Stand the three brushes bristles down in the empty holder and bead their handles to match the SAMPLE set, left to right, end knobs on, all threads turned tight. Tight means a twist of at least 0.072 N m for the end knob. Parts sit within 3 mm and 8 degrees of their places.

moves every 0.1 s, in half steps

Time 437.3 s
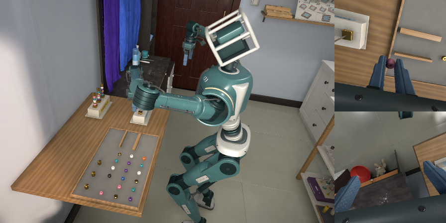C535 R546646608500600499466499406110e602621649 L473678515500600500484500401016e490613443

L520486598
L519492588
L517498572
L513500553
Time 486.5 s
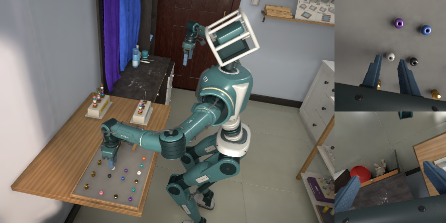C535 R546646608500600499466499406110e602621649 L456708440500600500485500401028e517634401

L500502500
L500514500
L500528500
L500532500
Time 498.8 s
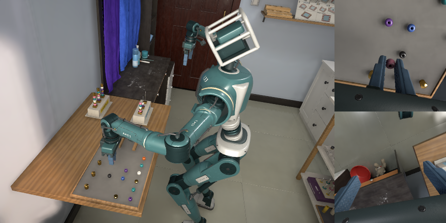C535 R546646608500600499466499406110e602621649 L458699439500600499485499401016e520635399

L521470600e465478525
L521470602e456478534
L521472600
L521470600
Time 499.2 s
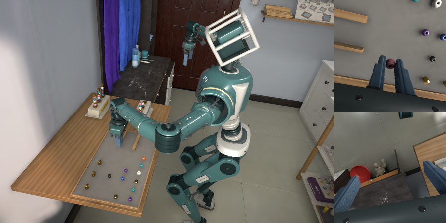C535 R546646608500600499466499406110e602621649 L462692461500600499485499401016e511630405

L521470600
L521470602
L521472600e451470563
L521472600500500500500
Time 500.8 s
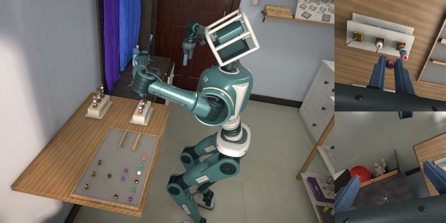C535 R546646608500600499466499406110e602621649 L480676548500600500485500401016e486615474

L506502535
L502502518
L501500506
hold
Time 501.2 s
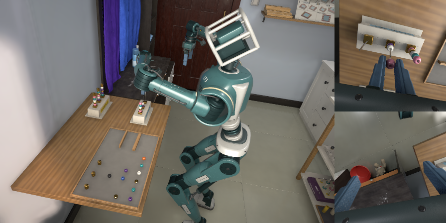C535 R546646608500600499466499406110e602621649 L481676553500600500485500401016e487616479

hold
L500512498
L500522498
L500524498
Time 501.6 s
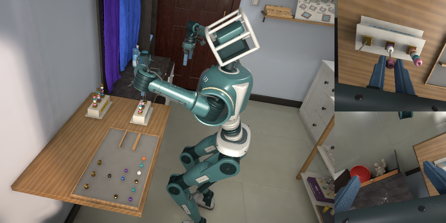C535 R546646608500600499466499406110e602621649 L481679553500600500485500401016e487617479

L500518500
L500520500
L500524500
L500536500
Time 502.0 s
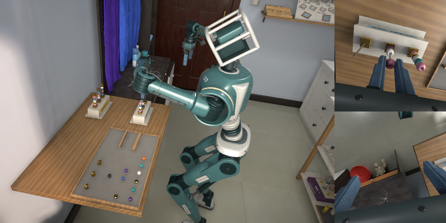C535 R546646608500600499466499406110e602621649 L480684553500600500485500401016e486619479

L500544500
L500540500
L500528500
L502514500
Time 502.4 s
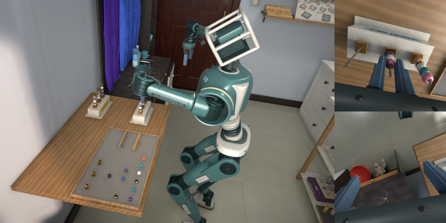C535 R546646608500600499466499406110e602621649 L480692553500600500485500401016e485624480

hold
L500500500
hold
L500500500500500500512
hold
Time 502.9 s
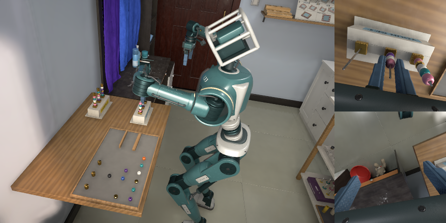C535 R546646608500600499466499406110e602621649 L481692553500600500485500401022e485624480

hold
hold
hold
hold
L514478498e503478496
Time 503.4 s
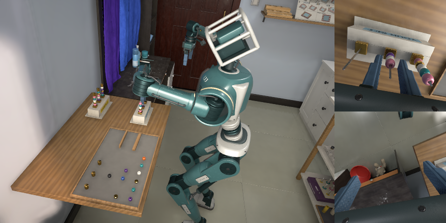C535 R546646608500600499466499406110e602621649 L481692553500600500485500401028e485624480

L529456490
L536450465
L535456439
L520468417
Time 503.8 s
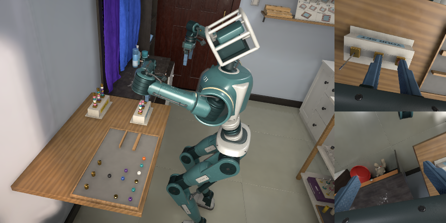C535 R546646608500600499466499406110e602621649 L488682544499600500485500401028e486617472

L506484403
L499502395e506500401
L497514394e512506400
L495520396e518512399
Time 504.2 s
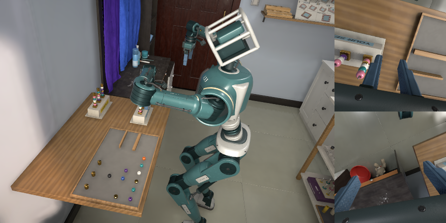C535 R546646608500600499466499406110e602621649 L488682522499600501485501401028e487616450

L495524396e526514400
L497524398e532520401
L497522398e538528404
L497522398e547526407
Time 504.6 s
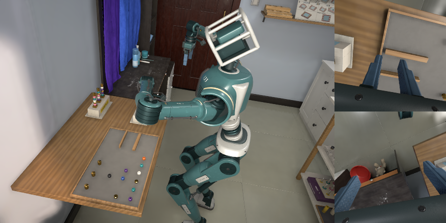C535 R546646608500600499466499406110e602621649 L487687499500600500485500401028e494621428

L497524398
L495522400
L495522400
L497522400
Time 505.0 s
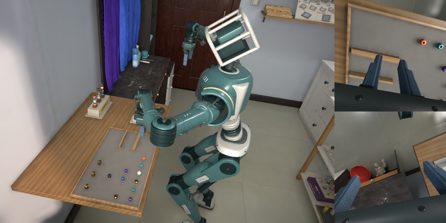C535 R546646608500600499466499406110e602621649 L487692477500600500485500401028e508628408

L497522400
L495522398
L495524398
L495524400
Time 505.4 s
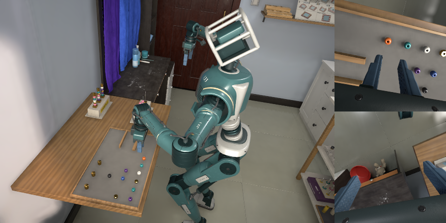C535 R546646608500600499466499406110e602621649 L486698454500600500485500401028e527636395

L495524400
L496530404500500500500e576532478
L496534408e566528484
L496532420
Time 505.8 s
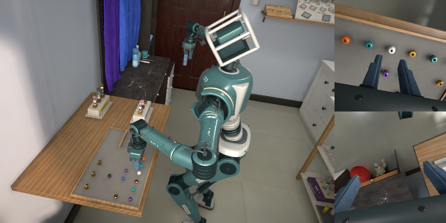C535 R546646608500600499466499406110e602621649 L486704434500600500485500401028e544642389

L497528432
L498522452
L498516468
L500508484
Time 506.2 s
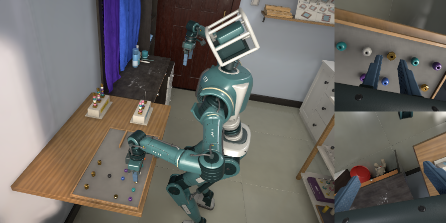C535 R546646608500600499466499406110e602621649 L485709424500600500485500401028e550643388

L500502496
hold
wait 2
L500516500
L500530500
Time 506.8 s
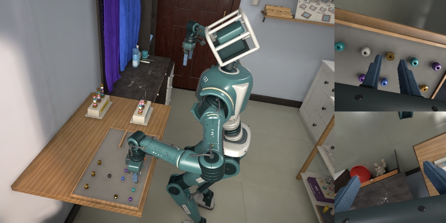C535 R546646608500600499466499406110e602621649 L485710424500600500485500401028e550643388

L500532500
L500524500
L500512500
hold
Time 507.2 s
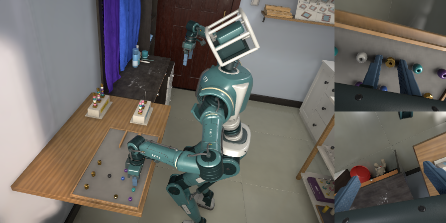C535 R546646608500600499466499406110e602621649 L485715424500600500485500401028e549643388

hold
L500500500500500500484
hold
hold
hold
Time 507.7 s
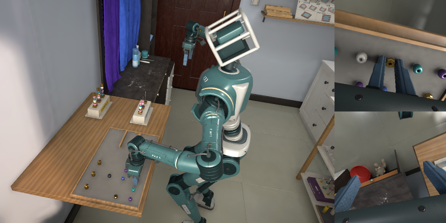C535 R546646608500600499466499406110e602621649 L485715424500600500485500401017e549643388

hold
hold
L499474510e504506500
L499448524e500506500
L499446557e470494506
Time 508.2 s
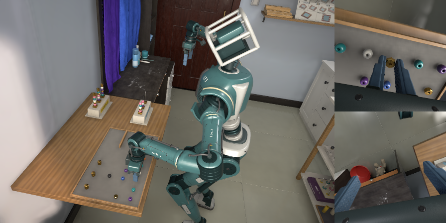C535 R546646608500600499466499406110e602620649 L485710426499600500485500401017e549643388

L499456587e447484509
L497462601e428478517
L495464603e418474524
L497464603
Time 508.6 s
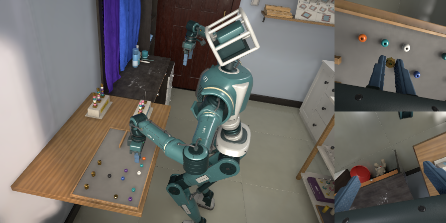C535 R546646608500600499466499406110e602620649 L484701447500600499485499401017e534639392

L499464603
L499464603
L497464601
L495464601
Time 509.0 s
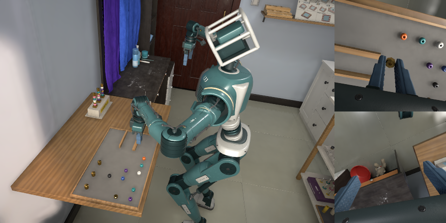C535 R546646608500600499466499406110e602621649 L484693470500600500485500401017e515631402

L495464603
L497466603500500500500e428454584
L497466603
L497464603
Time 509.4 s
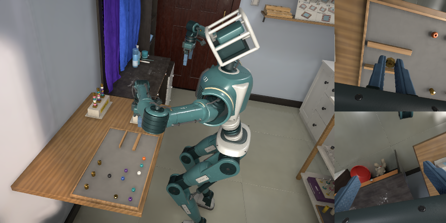C535 R546646608500600499466499406110e602621649 L483685492500600499485499401017e499621420

L497468605
L495472605
L495476605e468472601
L497480607
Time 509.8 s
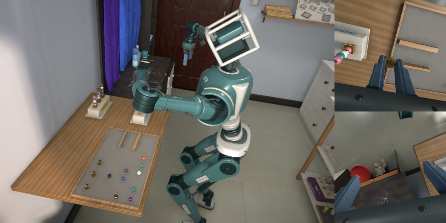C535 R546646608500600499466499406110e602621649 L482678515500600499485499401017e490615442

L496482609
L496488609
L497494605
L498496593e502496593
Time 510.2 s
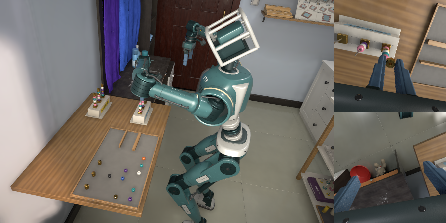C535 R546646608500600499466499406110e602621649 L481676539501600499485500401017e486614465

L496498579
L495500557
L497502539
L498502518
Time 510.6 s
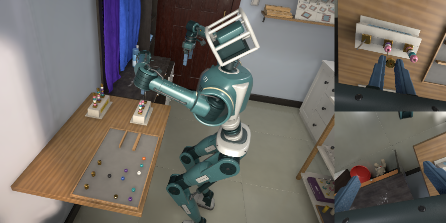C535 R546646608500600499466499406110e602621649 L480675553500600500485500401017e487614478

hold
hold
hold
L500514498
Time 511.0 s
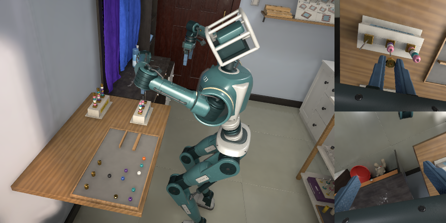C535 R546646608500600499466499406110e602621649 L480676553500600500485500401017e487614479

L500528498
L500530498
L500524500
L500524500
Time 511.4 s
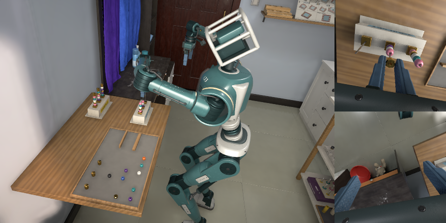C535 R546646608500600499466499406110e602621649 L480681553500600500485500401017e487617479

L500530500
L500534500
L500532500
L500518500
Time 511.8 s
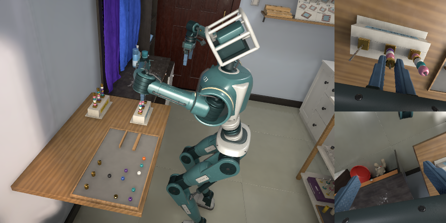C535 R546646608500600499466499406110e602621649 L480688553500600500485500401017e486621479

L500506500
hold
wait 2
L500500500500500500511
hold
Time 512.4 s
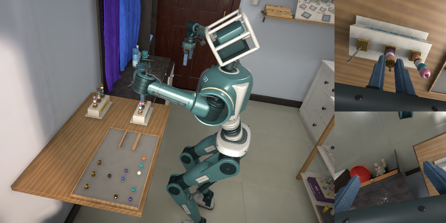C535 R546646608500600499466499406110e602621649 L480689553500600500485500401019e486621479

hold
hold
hold
hold
L516478498e504480498
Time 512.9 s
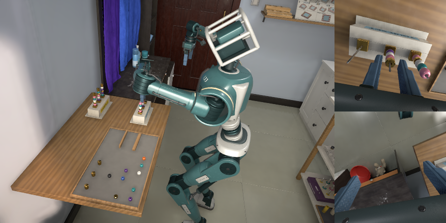C535 R546646608500600499466499406110e602621649 L481688553500600500485500401028e486621479

L531458490e505468489
L538454465e503464463
L534466435
L521484413
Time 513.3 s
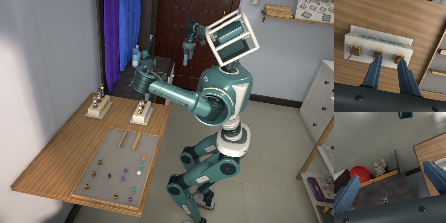C535 R546646608500600499466499406110e602621649 L488680543500600500484500401028e486614472

L508502400
L499516397
L497524398e510510402
L499528397e516512403
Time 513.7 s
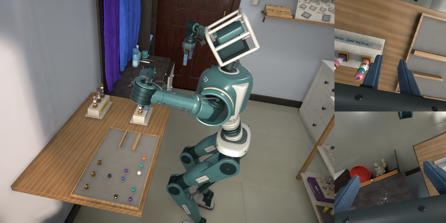C535 R546646608500600499466499406110e602621649 L488684521500600500485500401028e487615450

L501528399e522518402
L501530399e530524401
L499530399e538526402
L499528399e546528403
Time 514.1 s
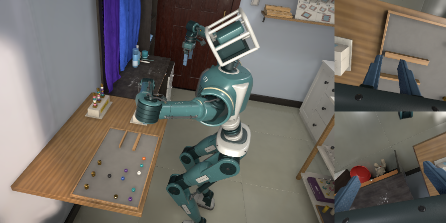C535 R546646608500600499466499406110e602621649 L488690499500600501485501401028e494620428

L500528401e553530409
L500530401e561534412
L500530401e568536419
L500530401
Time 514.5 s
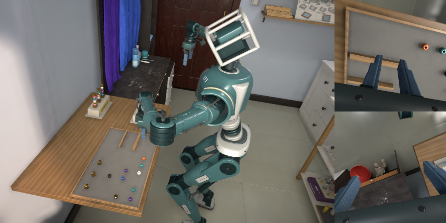C535 R546646608500600499466499406110e602621649 L489696477500600500485500401028e508627409

L500532401
L500534403
L500534407
L500534419
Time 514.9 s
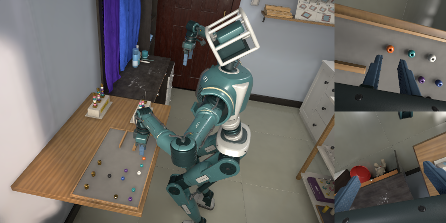C535 R546646608500600499466499406110e602620649 L489704457500600500485500401028e527636395

L500530436
L498524454500500500500
L498516468
L500508484
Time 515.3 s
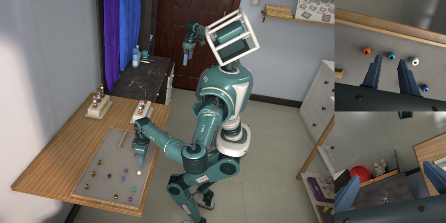C535 R546646608500600499466499406110e602620649 L489709447500600500485500401028e536639391

hold
L500500500
hold
L500502500
L500514502
L500528502
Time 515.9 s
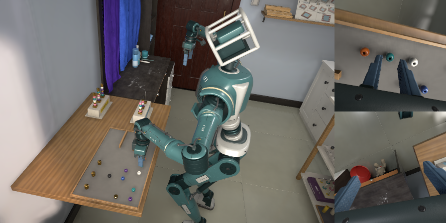C535 R546646608500600499466499406110e602620649 L489710447500600500485500401028e536639391

L500530502
L500524500
L500514500
hold
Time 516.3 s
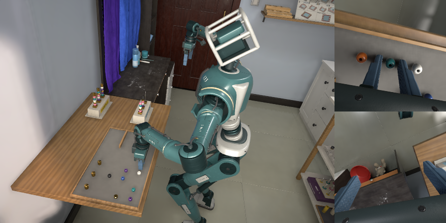C535 R546646608500600499466499406110e602620649 L489715447500600500485500401028e535639392

hold
L500500500500500500484
hold
hold
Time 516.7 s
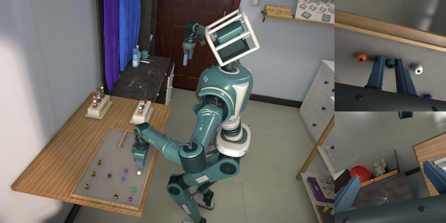C535 R546646608500600499466499406110e602620649 L489715447500600500485500401017e534639392

hold
hold
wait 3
L499472508
L499444522
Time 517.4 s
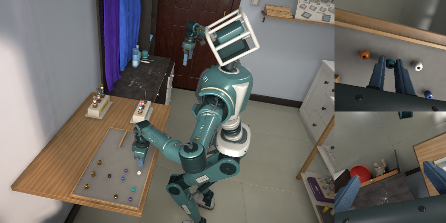C535 R546646608500600499466499406110e602620649 L489711449500600500485500401016e535639392

L497440555
L495448585
L492454598
L493454602e407456562
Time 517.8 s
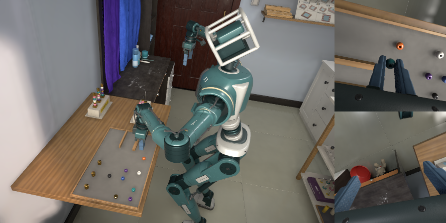C535 R546646608500600499466499406110e602620649 L487700467500600500485500401016e521634398

L493454602e412452568
L490452600
L492456600
L492456600500500500500
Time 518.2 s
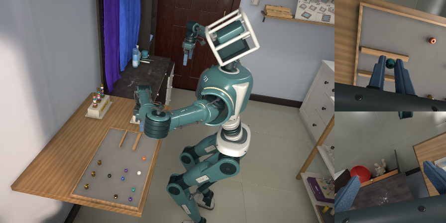C535 R546646608500600499466499406110e602620649 L485689489500600500485500401016e503625414

L493456602
L491456604e452460597
L491462604e460464600
L491468606e466472601
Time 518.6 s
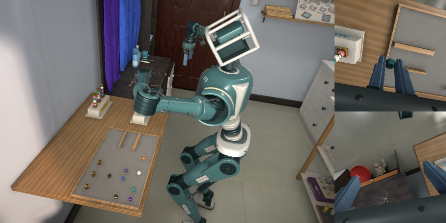C535 R546646608500600499466499406110e602621649 L484680512500600499485499401016e491617435

L493474608e473480602
L491480608e481484605
L492486610
L491492608
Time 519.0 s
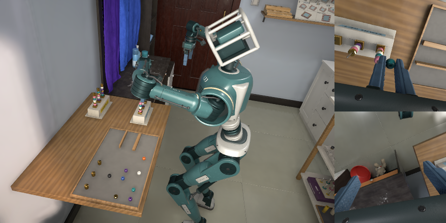C535 R546646608500600499466499406110e602621649 L482676536501600499485499401016e487613459

L492498596
L492500582
L495502559
L497502539
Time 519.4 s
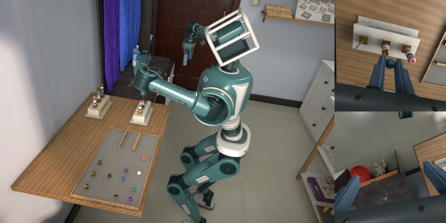C535 R546646608500600499466499406110e602621649 L481676552500600499485500401016e487615477

L496502519
hold
hold
L500500500
L500502500
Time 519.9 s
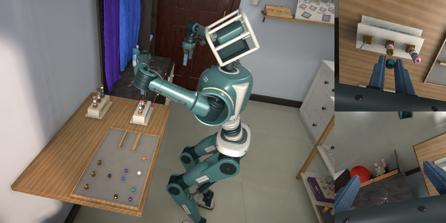C535 R546646608500600499466499406110e602621649 L480677553500600500485500401016e487615479

L500512500
L500522498e500500502
L500522500e500502502
L500518500
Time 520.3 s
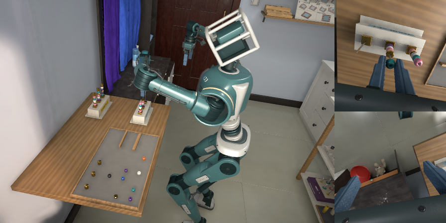C535 R546646608500600499466499406110e602621649 L480680553500600500485500401016e487616479

L500520500
L498522500
L500524500
L500522500
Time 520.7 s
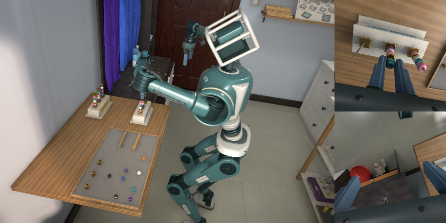C535 R546646608500600499466499406110e602621649 L480685553500600500485500401016e486619480

L500514498
hold
L500500500
hold
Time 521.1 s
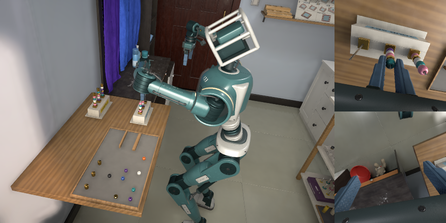C535 R546646608500600499466499406110e602621649 L480687553500600500485500401016e486619479

hold
L500500500500500500512
hold
hold
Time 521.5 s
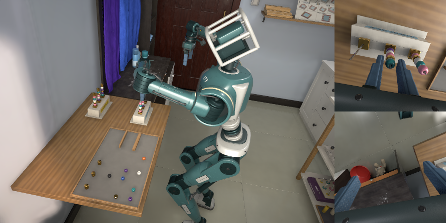C535 R546646608500600499466499406110e602621649 L480687553500600500485500401028e486619480

hold
hold
hold
L500470498
L501444490
